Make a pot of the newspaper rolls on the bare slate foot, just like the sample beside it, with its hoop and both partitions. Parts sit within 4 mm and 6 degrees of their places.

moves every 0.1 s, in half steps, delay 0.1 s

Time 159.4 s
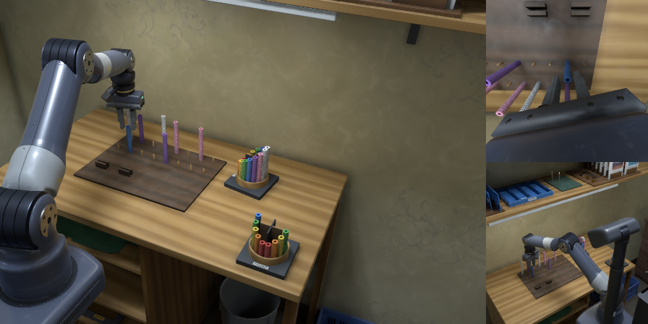C533 R413681569501600500401501511028e405594490

hold
R500498500500500500484
hold
R501498497
hold
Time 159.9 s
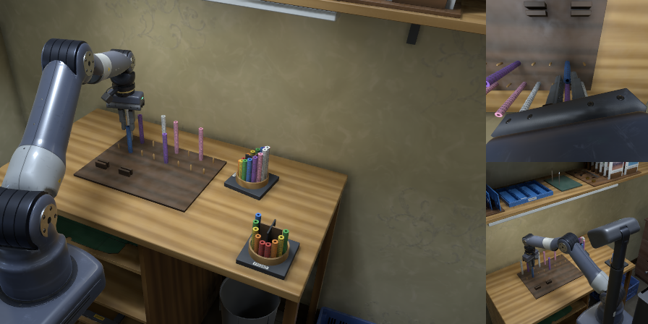C533 R413681569501600500401501511013e405594490

R501496497
R501482497
R501468497
R501462497
R504464494500498500500
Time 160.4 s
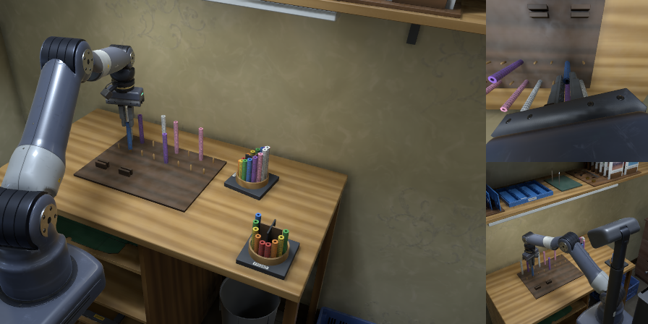C533 R413677569501600500401501511013e405593489

R529474475500496500500
R555486454500494500500
R575494440501490502500
R582494435500488500500
R584494431500486500500
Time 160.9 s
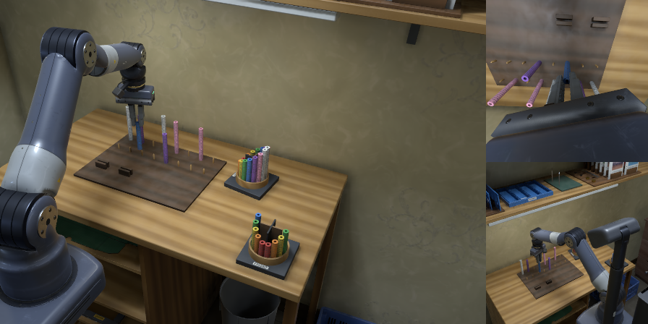C533 R426672559500600500400500505013e409585482

R584494431500486500500
R585494433500488500500
R585494433499488498500
R583494434499488498500
R582496435500486500500
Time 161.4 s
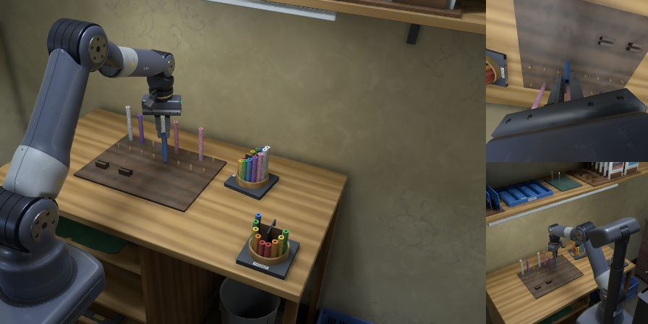C533 R451671539500600500400500491013e420577469

R583496434500486500500
R583496434500488500500
R585494433499488498500
R585494433499486498500
R582496435500486500500
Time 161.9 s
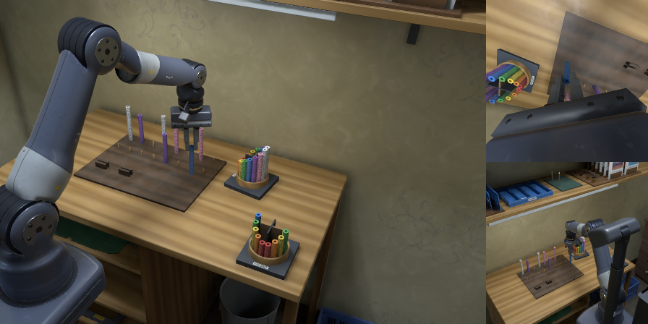C533 R474670521500600500402500478013e430574460

R583496434500488500500
R583496434499488498500
R583496434499488498500
R582496435500486500500
R583496434500486500500
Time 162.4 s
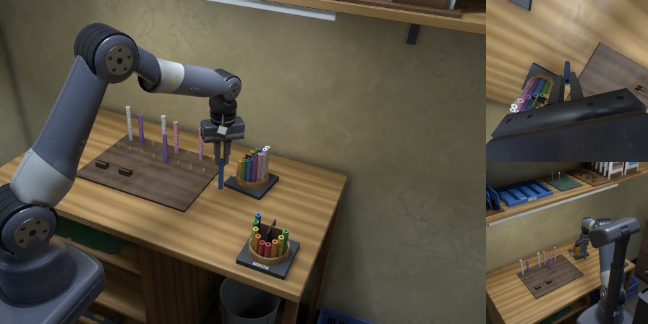C533 R497669503500600501406500466013e440575453

R583496434499488498500
R583496434499488498500
R583496434500486500500
R582496435500486500500
R583496434499488498500
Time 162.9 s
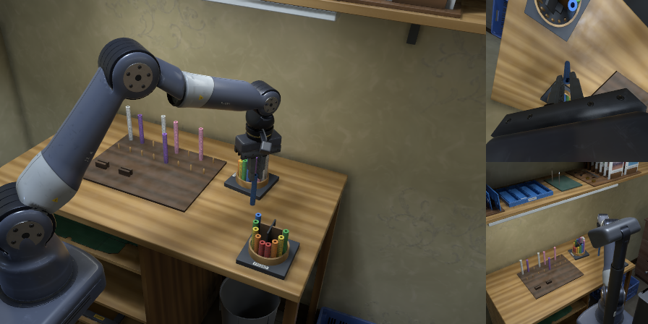C533 R520668486499600500411500454013e452581447

R582496435499488498500
R577496430499488498500
R570498427500488500500
R554498420500488500500
R534498417499488498500
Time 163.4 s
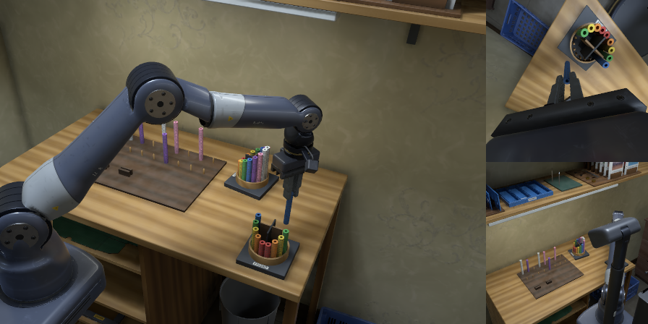C533 R540668466499600500417499444013e464589439

R499498429499490498500
R471502449
R469510471
R482516488
R493512499
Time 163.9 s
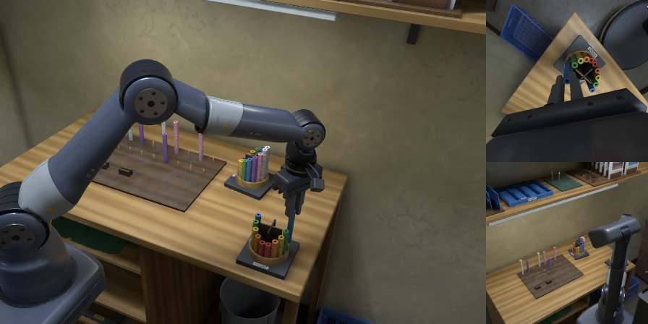C533 R537670454500600500420500441013e461584433

hold
hold
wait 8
R496500500
hold
hold
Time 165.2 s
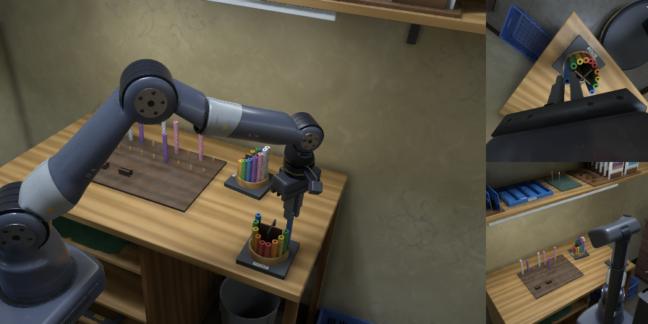C533 R536671454500600500419500441013e461584433

hold
R495504498
R491510495
R494510496
R497510497
R497510499
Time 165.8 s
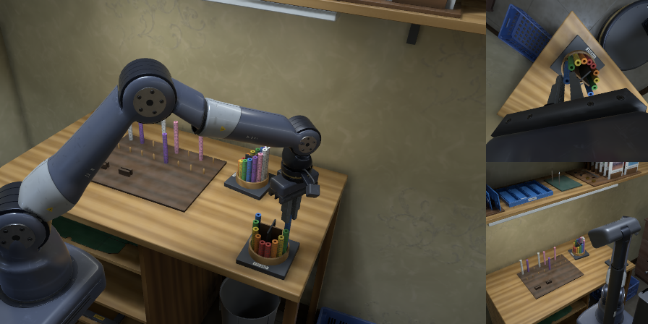C533 R536673454500600500419500441013e460584433

R497510499
hold
hold
hold
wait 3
R500512500
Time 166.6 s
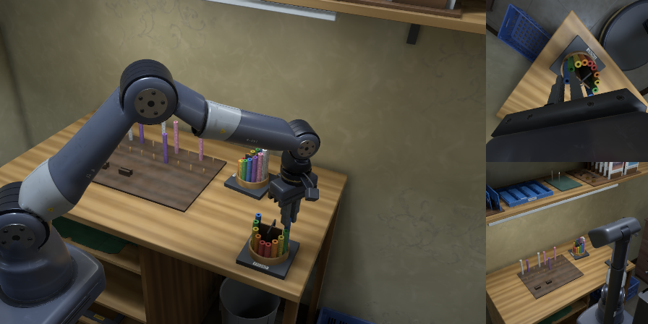C533 R535675454500600500419500441013e461584433

R500524500
R498522501
R498510501
R497504499
R497502499500498500515
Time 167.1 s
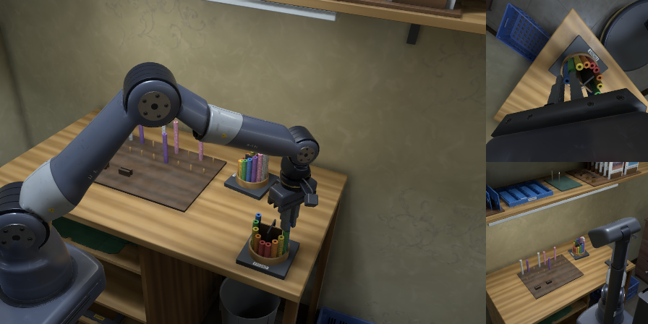C533 R536679454500600500419500441013e462585434

hold
R499502498500500500500
R497502499
R497500499
R496486501
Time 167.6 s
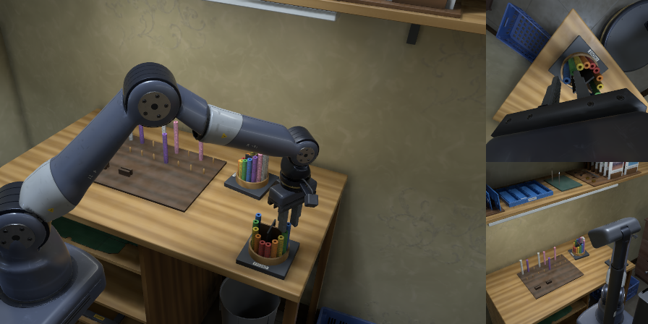C533 R535679454500600500420500440028e462585434

R492472507
R474472528500504500500
R454480551500508500500
R437486569500510500500
R430488578502512499500
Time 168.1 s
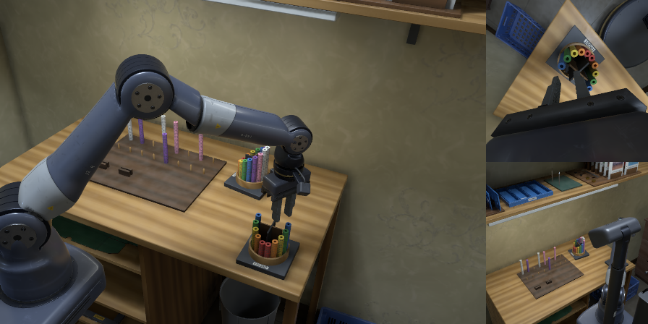C533 R530674460500600500418500443028e458582436

R427492581502514499500
R427494581501514502500
R427496581501514502500
R427494581503516501500
R426494579503516501500
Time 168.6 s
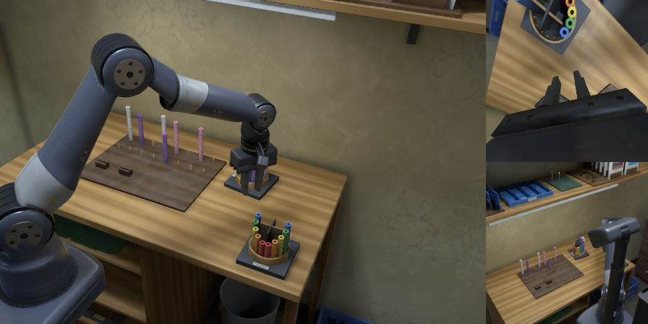C533 R509673484500600500411500455028e444575446

R427494581500514500500
R427496581500514500500
R427494581501514502500
R426494579503514501500
R429494580503514501500
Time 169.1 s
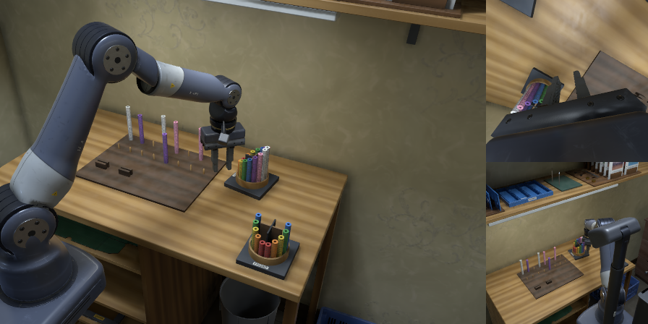C533 R489671507500600501405500468028e435574455

R427494581501514502500
R427494581500514500500
R428496579502514499500
R428496579503516501500
R427494581501516502500
